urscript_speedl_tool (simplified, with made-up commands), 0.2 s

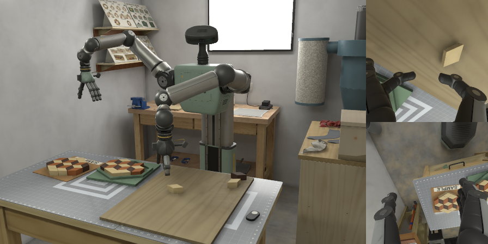R -549 297 1888, 0 100 0, 82 0 -57, 126, tips 0 -75 145, 23 74 147, 0 74 147, -23 74 147. L -83 534 1317, 0 100 0, 16 0 -99, 43, tips 0 31 129, 23 -102 129, 0 -29 131, -23 -102 129. Base. Camera 1570, -1 23 97, 100 2 0

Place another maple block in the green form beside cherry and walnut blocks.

right: speedl(in_tool([0.000, 0.000, 0.000, 0.00, 0.00, 0.00]), a=5)
right: rq_move(0)
right: set_thumb([0.000, 0.000, 0.000])
right: set_index([0.000, 0.000, 0.000])
right: set_middle([0.000, 0.000, 0.000])
right: set_ring([0.000, 0.000, 0.000])
left: speedl(in_tool([0.084, 0.156, 0.037, 0.00, 0.00, 0.00]), a=5)
left: rq_move(168)
left: set_thumb([0.000, 0.000, 0.000])
left: set_index([0.000, 0.000, 0.000])
left: set_middle([0.000, 0.000, 0.000])
left: set_ring([0.000, 0.000, 0.000])
set_base([0.000, 0.000, 0.00])
